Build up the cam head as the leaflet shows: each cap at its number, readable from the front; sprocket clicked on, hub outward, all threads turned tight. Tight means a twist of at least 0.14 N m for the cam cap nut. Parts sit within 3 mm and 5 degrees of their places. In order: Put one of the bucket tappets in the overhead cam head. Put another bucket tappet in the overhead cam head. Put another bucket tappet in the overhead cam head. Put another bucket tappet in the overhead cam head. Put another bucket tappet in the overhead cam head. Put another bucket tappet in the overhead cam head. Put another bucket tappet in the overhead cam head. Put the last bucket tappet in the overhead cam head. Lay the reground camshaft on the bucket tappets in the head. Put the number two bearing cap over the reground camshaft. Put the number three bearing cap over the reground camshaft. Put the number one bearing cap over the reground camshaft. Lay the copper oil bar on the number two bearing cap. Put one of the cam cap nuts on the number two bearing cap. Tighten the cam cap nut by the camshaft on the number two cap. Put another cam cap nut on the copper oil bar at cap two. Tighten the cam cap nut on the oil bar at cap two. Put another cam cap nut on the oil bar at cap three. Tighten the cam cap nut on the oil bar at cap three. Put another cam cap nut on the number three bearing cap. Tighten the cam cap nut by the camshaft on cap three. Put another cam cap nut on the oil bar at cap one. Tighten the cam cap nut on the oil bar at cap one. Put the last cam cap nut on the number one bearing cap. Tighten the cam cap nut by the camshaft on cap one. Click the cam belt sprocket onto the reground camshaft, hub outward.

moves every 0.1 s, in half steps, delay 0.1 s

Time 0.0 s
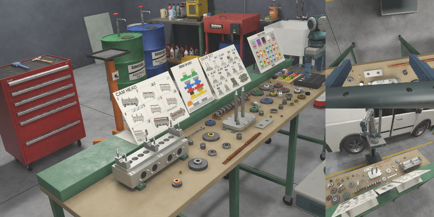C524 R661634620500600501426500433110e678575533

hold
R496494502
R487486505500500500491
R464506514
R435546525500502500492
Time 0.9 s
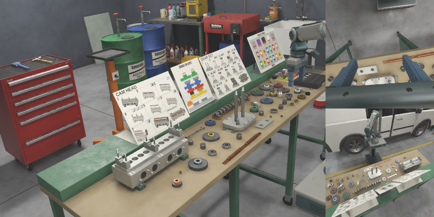C524 R640651628500600500424500435085e649576542

R408594536
R408594536502504502492
R408592534502504502500
R410592535502504502493e410552547
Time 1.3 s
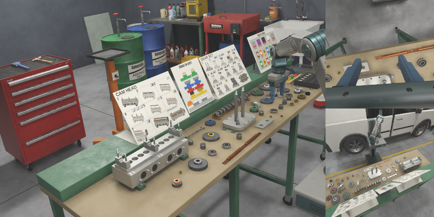C524 R621671635500600500423500437069e629583552

R408594536
R406594536500502500492
R408592534500504500500
R408592534502504500492
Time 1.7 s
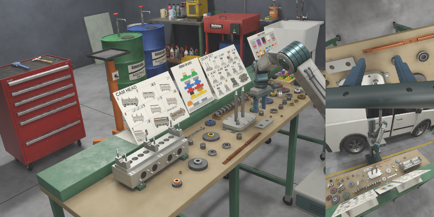C524 R602690642501600499421500439054e612596562

R408594534
R406594536500502502500
R424582530500502502500e452574537
R452562517
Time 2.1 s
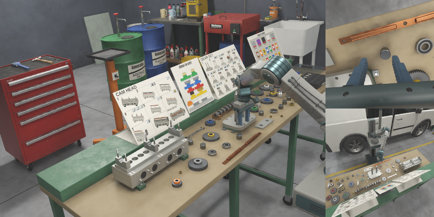C524 R585709649501600499420500440046e600612571

R477536506
R492514503502500502497
R498502502500502502497
R500498500
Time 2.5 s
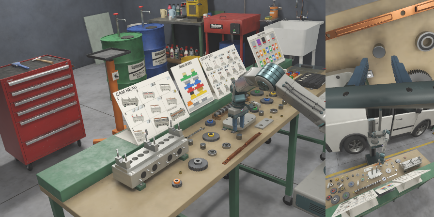C524 R582714649500600500420500441043e598616573

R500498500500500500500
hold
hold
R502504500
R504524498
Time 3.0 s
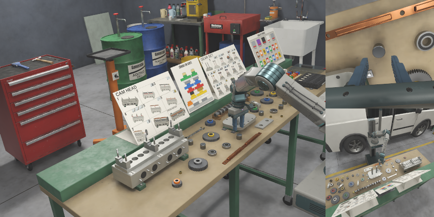C524 R582714649500600500420500441043e598616573

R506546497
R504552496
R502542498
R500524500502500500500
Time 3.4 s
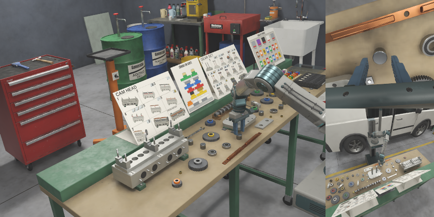C524 R583722649500600500420500441043e597619575

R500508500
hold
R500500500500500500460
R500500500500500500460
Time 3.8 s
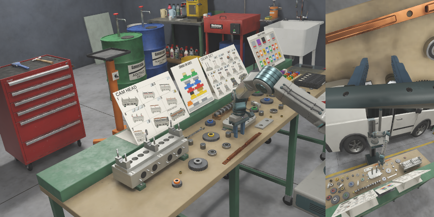C524 R583724649500600500420500441043e596620575

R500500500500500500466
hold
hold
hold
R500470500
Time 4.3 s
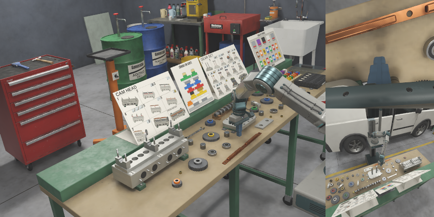C524 R582724649500600500420500441000e596620575

R498444502500500500519
R483442510
R465464522500500500523e492514503
R439490540
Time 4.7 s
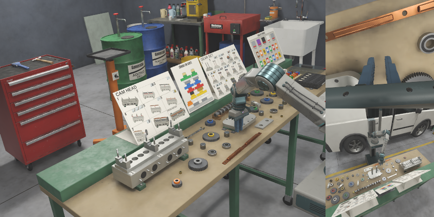C524 R580715650500600501420500441034e597618574

R427508546498500500503
R444518536
R470522519500500500500
R489514505
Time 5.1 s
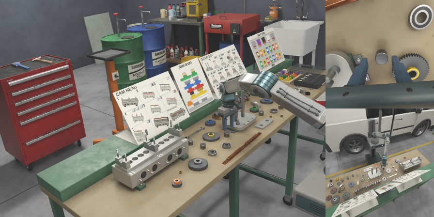C524 R568716658500600499419500441045e594629580

hold
hold
hold
R500514500
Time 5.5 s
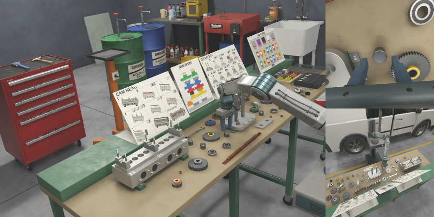C524 R567718658500600500419500441045e594629580

R500530500
R500534500
R502526502
R502514500
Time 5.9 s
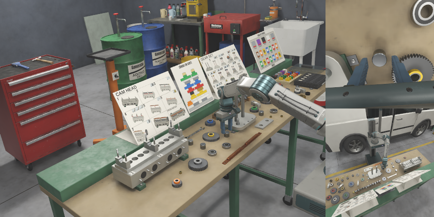C524 R567723658500600500419500441045e594632582

R500504500
hold
R500498500500500500460
R500500500500500500460
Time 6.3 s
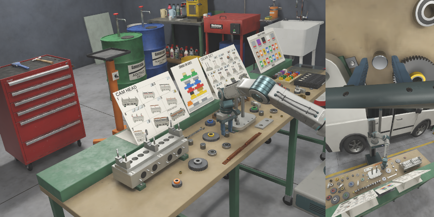C524 R567724658500600500419500441045e594632582

R500500500500500500468
hold
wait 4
R500496500
R500482500e496484498
